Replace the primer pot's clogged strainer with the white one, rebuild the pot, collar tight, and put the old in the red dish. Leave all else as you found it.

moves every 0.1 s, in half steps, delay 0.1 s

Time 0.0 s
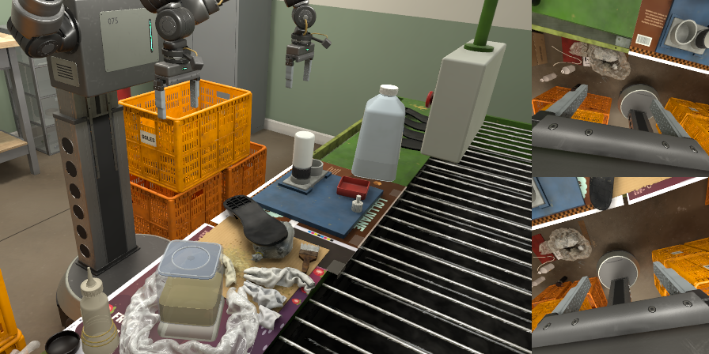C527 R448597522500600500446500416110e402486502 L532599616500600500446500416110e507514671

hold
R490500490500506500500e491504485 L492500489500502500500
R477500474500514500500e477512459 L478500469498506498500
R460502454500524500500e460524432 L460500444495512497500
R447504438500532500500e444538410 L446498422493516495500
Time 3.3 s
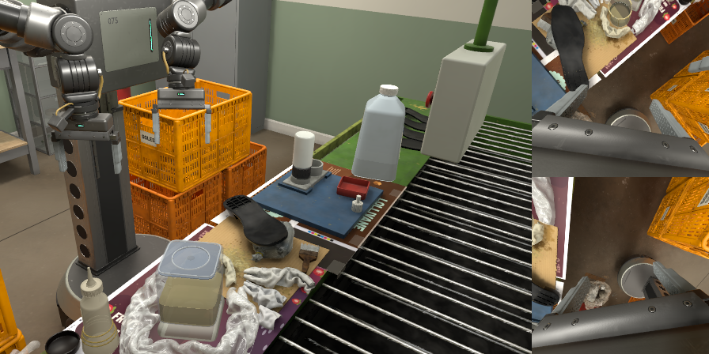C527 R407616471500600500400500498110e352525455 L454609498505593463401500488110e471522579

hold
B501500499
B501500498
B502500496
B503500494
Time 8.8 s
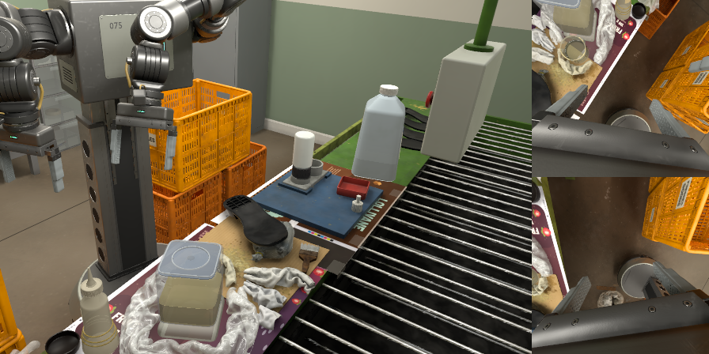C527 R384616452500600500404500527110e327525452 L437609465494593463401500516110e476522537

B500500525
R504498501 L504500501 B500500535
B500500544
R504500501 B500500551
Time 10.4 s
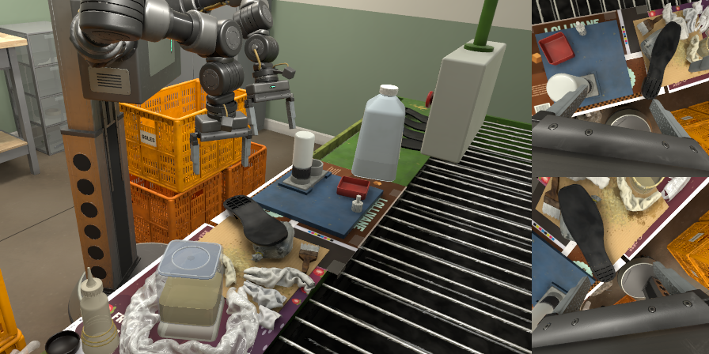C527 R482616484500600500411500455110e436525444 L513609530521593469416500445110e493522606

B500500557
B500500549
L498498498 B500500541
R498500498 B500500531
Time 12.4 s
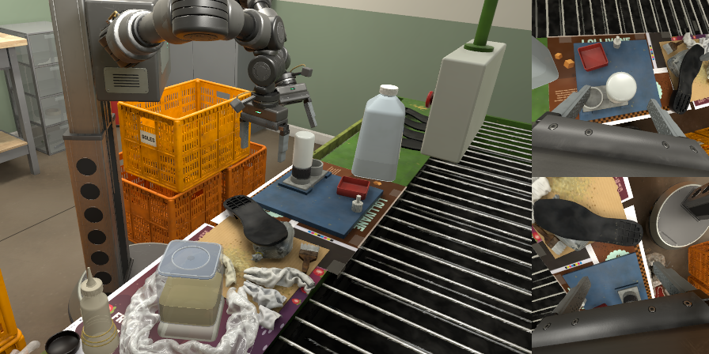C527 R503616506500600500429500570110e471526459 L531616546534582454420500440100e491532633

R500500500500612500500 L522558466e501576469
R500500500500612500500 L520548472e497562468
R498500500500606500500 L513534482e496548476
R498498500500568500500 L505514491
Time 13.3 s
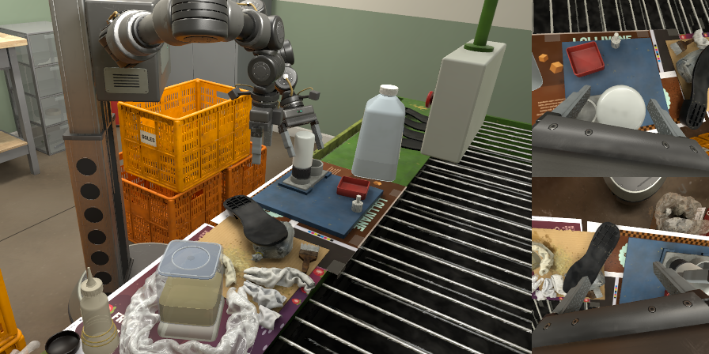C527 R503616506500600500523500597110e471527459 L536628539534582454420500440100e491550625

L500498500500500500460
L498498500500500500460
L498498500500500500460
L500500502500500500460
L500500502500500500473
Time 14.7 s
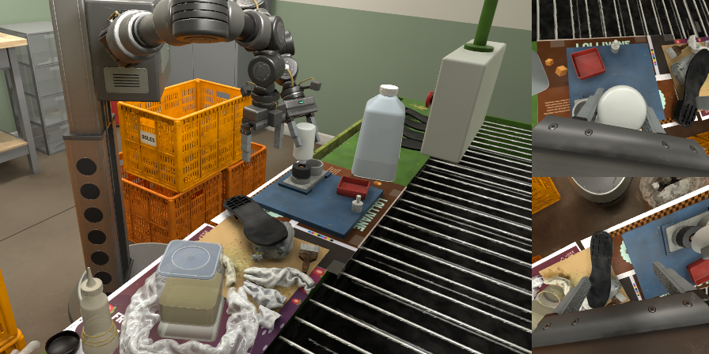C527 R503616506500600500573500569110e471527459 L536620539534582454420500440057e491546626

R500500500500606500500 L531472584
R503500504500604500500 L541490607e525480597
R503500504500606502500 L540498613e521486598
R500498502500604502500 L537502607500500500500e514492595
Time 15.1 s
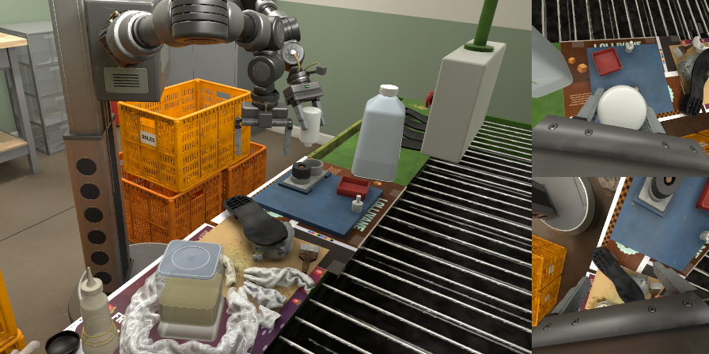C527 R503616506500600500600500499110e471527458 L542614557534582454420500440057e494539641

R498500498500604500500 L536508603e510502594
R498500498500604500500 L532530594e508518580
R498500500500596500500 L528556582e507534564
R500500502500562500500 L522578559e506550544
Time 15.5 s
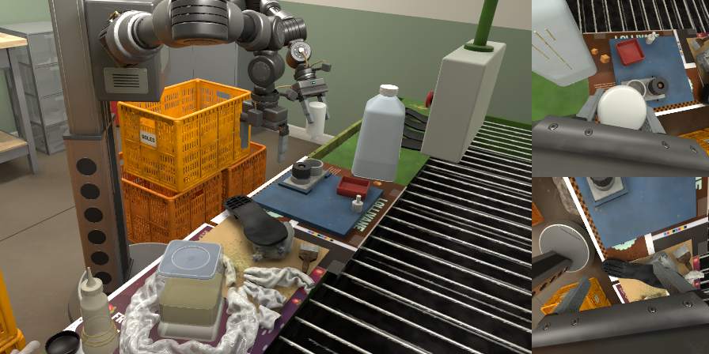C527 R503616506500600500571500430110e471528458 L549619578534582454420500440057e496540660

R500500502500524500500 L514586536e505558519
L505578517e504554501
L501554504
L500530500
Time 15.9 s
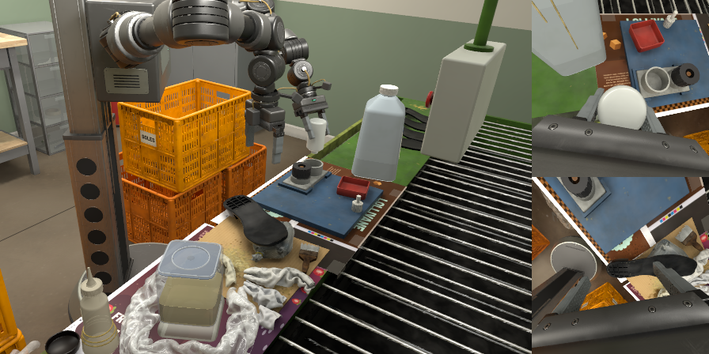C527 R503616506500600500556500417110e471528458 L551635585534582454420500440057e497551666

L500510500
L500502500
R500500500
hold
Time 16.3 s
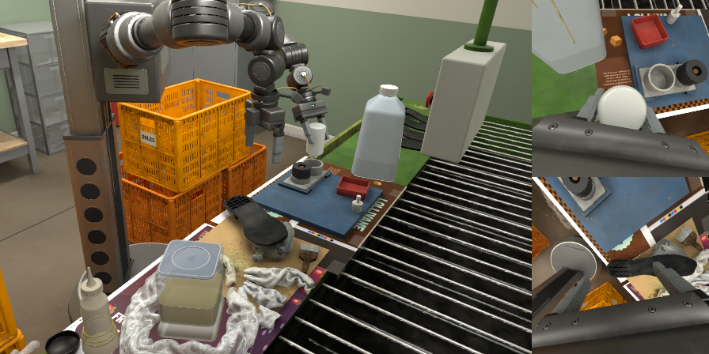C527 R503616506500600500557500418110e471528458 L551638585534582454420500440057e498554665

hold
R513500516500500500465 L498504500
R528500534 L498512500
R545500551e553480550 L498516502
R558498565 L500518502
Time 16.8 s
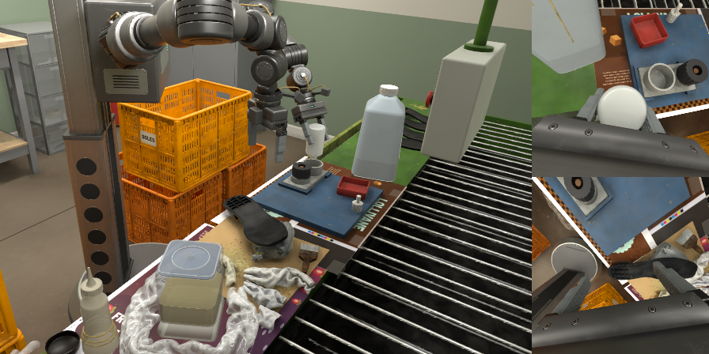C527 R506616509500600500557500418106e474527462 L551639585535582454420500440057e498555665

R564498574 L500516502
R564500576 L500516502
R566504576 L500512502
R566510576 L498510500
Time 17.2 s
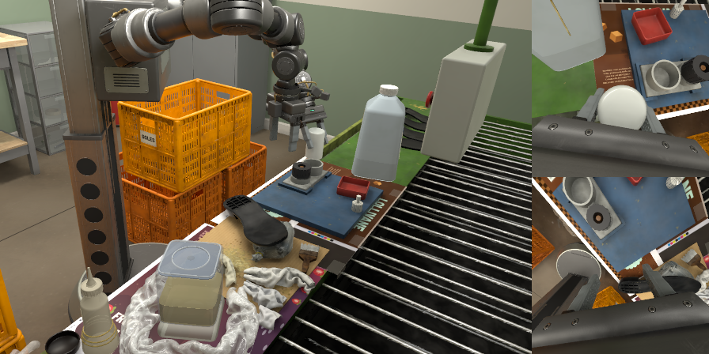C527 R518616524500600500557500418075e488524477 L551643585534582454420500440057e498557665

R561530569e552512580 L498506500
R551550560 L500502500
R535568541
R520576523
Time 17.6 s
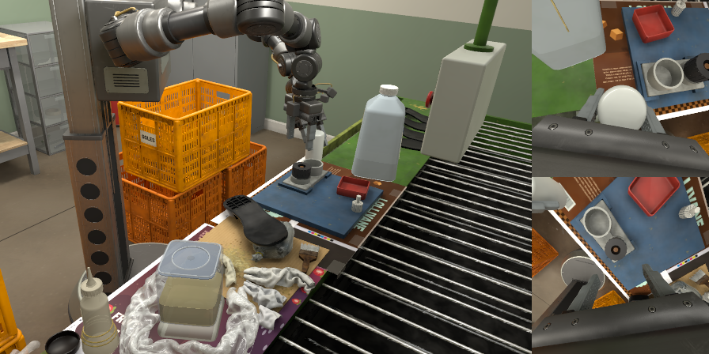C527 R531622540499600500557500418075e499527494 L551644586535582454420500440057e498559665

R510566508
R502546502
R500524500
R500510500
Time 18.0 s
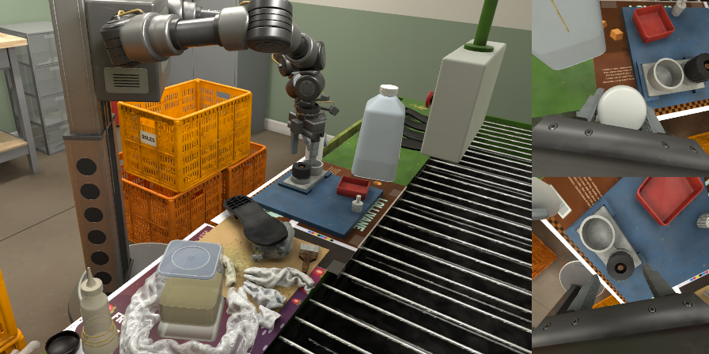C527 R534636543500600500557500418075e503537499 L551644585534582454420500440057e498559665

hold
hold
hold
L500500500500500500528
hold
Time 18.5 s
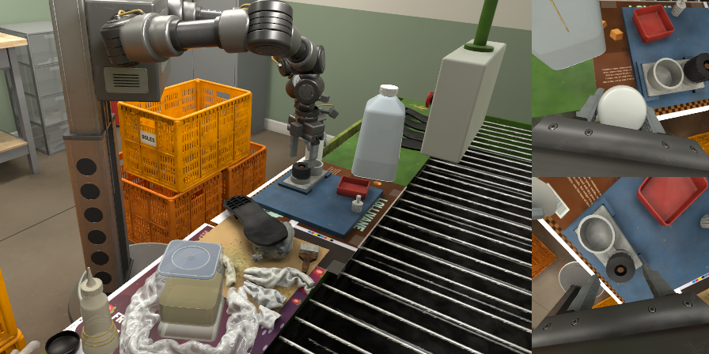C527 R534637543500600500557500418075e503538499 L551644585534582454420500440057e498559665

hold
hold
hold
hold
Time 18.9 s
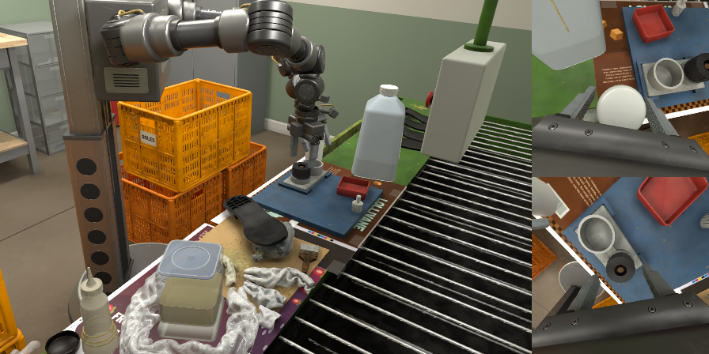C527 R534637543500600500557500418075e503538499 L551644585534582454420500440085e497559664

R498508500 L495490505
R500524500 L489472516
R500534500 L480452528
R500532500 L474438537e495446552
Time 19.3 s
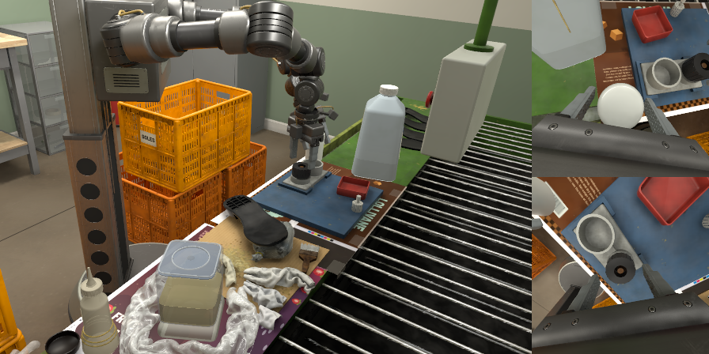C527 R534640543500600500557500418075e504539499 L550642587535582454420500440085e497557667

R498524500 L474436537e492446550
L479448530e492458538
L487468518e494472523
R500500500 L495486507
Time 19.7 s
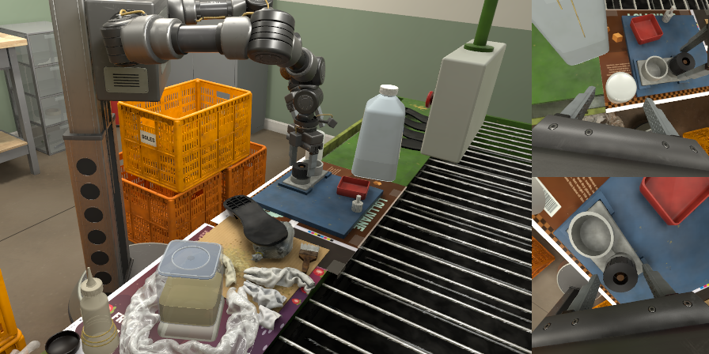C527 R534645543500600500557500418075e504543499 L545630594535582454420500440085e496547677

hold
hold
hold
hold
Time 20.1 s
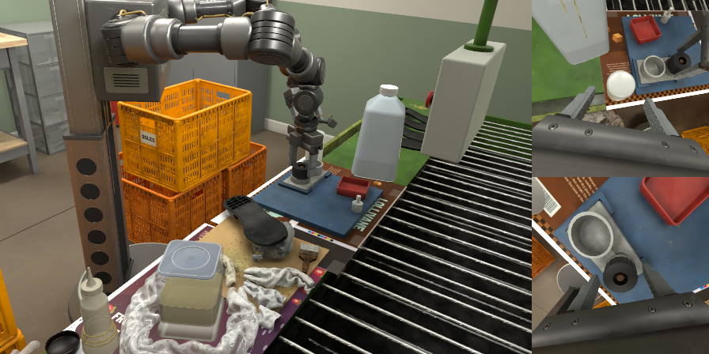C527 R534645543500600500557500418075e504543499 L544628595534582454420500440085e495545678

R500498500500500500460
R500500500500500500460
R500500500500500500460
R500500500500500500460
R500500500500500500460
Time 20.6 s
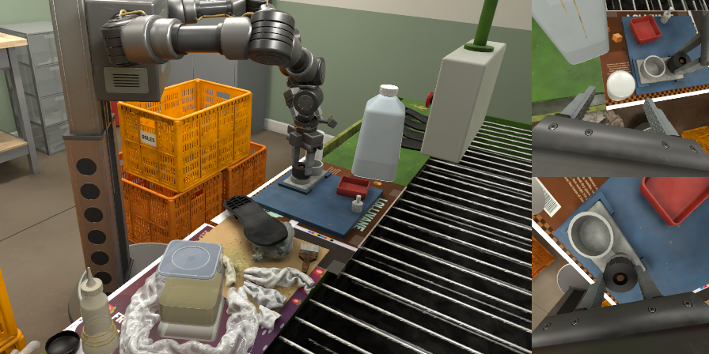C527 R534645543500600500557500418049e504543499 L544628595534582454420500440085e495545678

R500500500500500500490
R500498500500474500490e501488508
R500498500500430500490
R500498500500398500500e501496504
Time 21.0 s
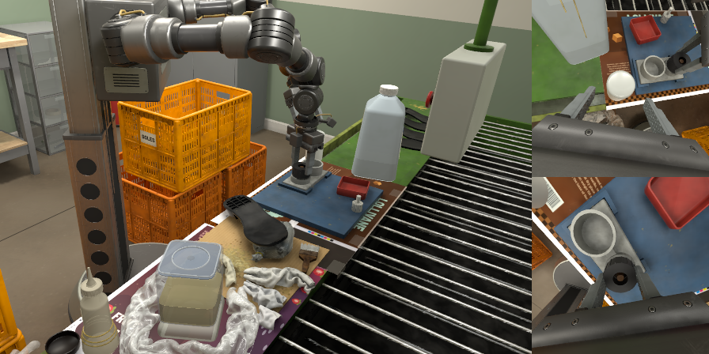C527 R534645543500600500567500426049e504542500 L544628594534582454420500440085e495545678

R500498500500386500500e500504500
R500498500500386500500e500504498
R500498500500388500500
R500498500500388500500e500502498
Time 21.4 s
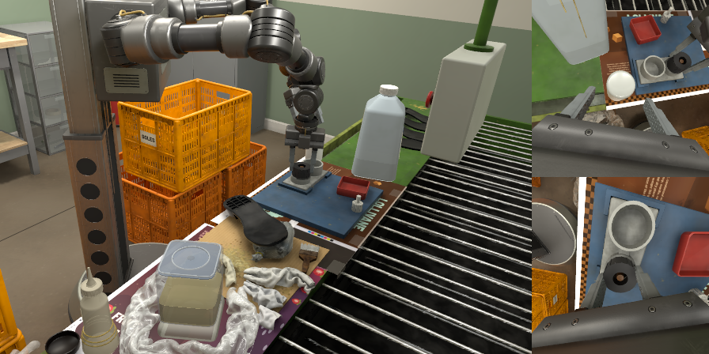C527 R534645543500600500600500498049e504542500 L544628594534582454420500440085e495545678

R500498500500386500500
R500498500500386500500e500500500
R500498500500386500500
R500498500500386500500e500498500
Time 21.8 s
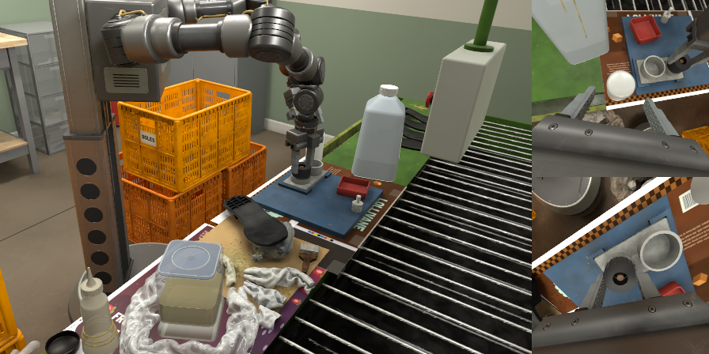C527 R534644543500600500569500572049e504542500 L544628595534582454420500440085e495545678

R500498500500386500500e500502498
R500498500500386500500
R500498500500386500500e500500500
R500498500500388500500
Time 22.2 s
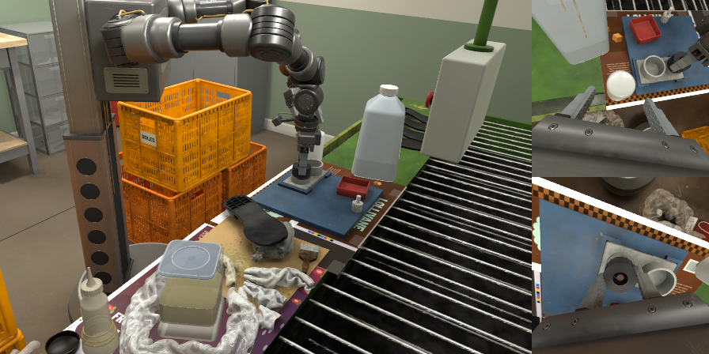C527 R534644543500600500493500600049e504541501 L544628595534582454420500440085e495545678

R500498500500388500500e499504496
R500498500500384500500
R500498500500384500500e500502498
R500498500500386500500
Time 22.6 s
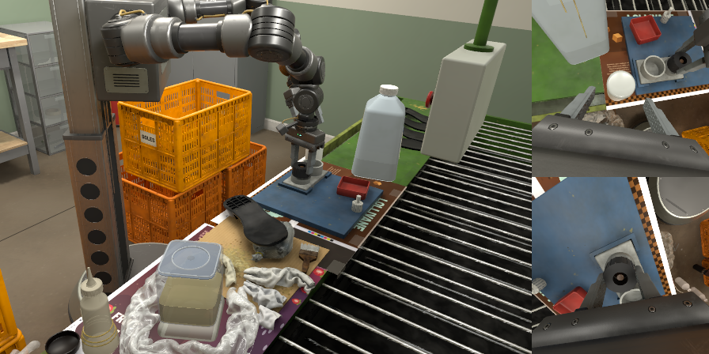C527 R534644543500600500421500562049e504541500 L544628595534582454420500440085e495545678

R500498500500388500500e500498502
R500498500500386500500e500500500
R500498500500386500500
R500498500500386500500e500502500
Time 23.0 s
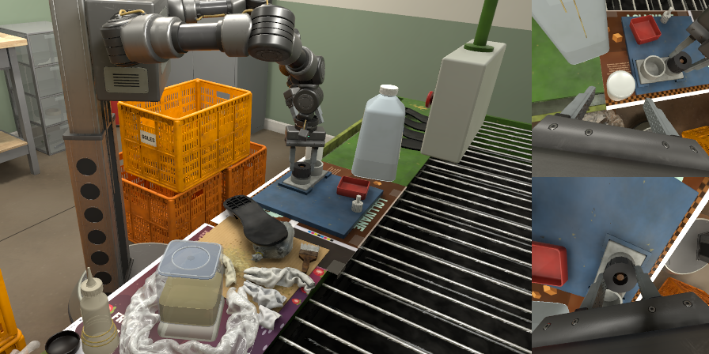C527 R534644543500600500401500484049e504541500 L544628595534582454420500440085e495545678

R500498500500386500500
R498498500500410500500
R498498500500454500500
hold
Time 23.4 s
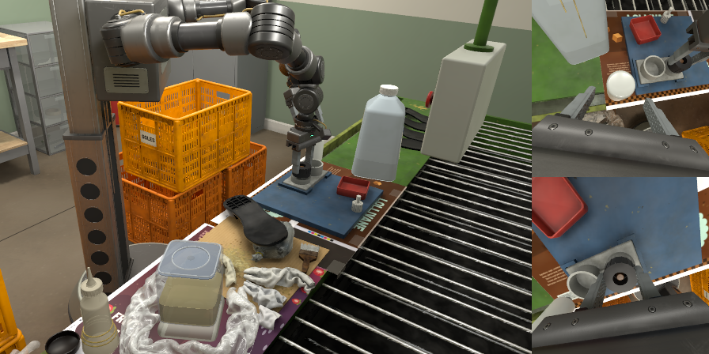C527 R534644543500600500435500424049e504540501 L544628595534582454420500440085e495545678

hold
R500498500500500500514 L498498500500500500463
hold
hold
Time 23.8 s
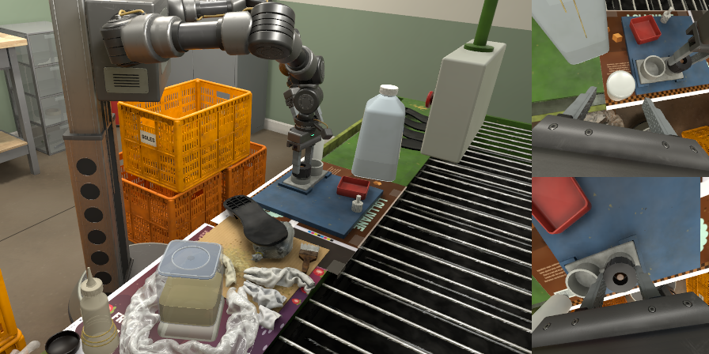C527 R534644543500600500436500423049e504540501 L544628595534582454420500440074e495545678

L500500500
hold
hold
R498500500500508500500 L497500496500498498500
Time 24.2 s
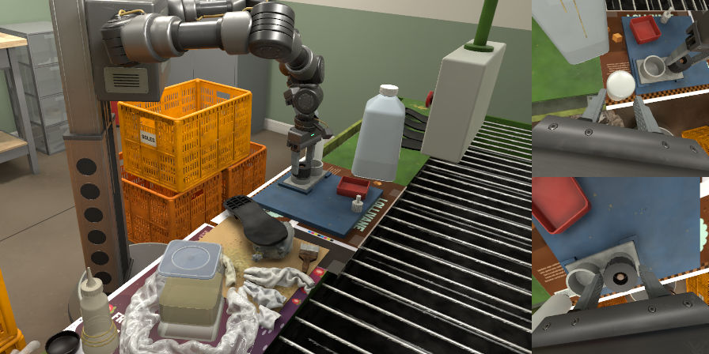C527 R534644543500600500436500423063e504540501 L544628595534582454420500440048e495545678

R498500500500546500500 L488498480495496495500
R500502500500584500500 L475498460490492492500
R500502500500604500500 L460496436485486486500
R500500500500608500500 L452496419483484483500e507524458
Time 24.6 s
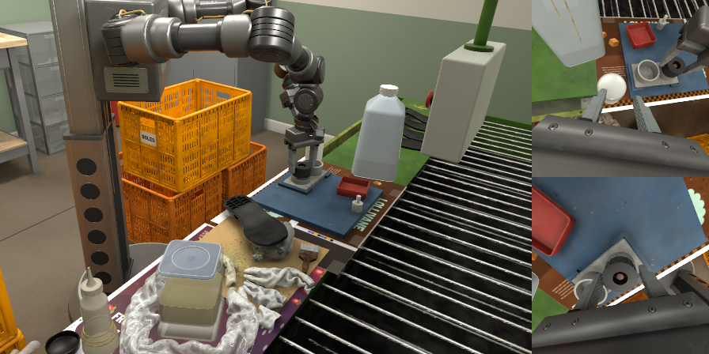C527 R534644543500600500411500455063e504542500 L541628589540578452423501436048e496547677

R500500500500610500500 L444494408480482479500e506530442
R500500500500610500500 L441496407480480477500e507540426
R500500500500610500500 L441496405478480477500e499548415
R500502500500608500500 L444504408478482479500e497556411
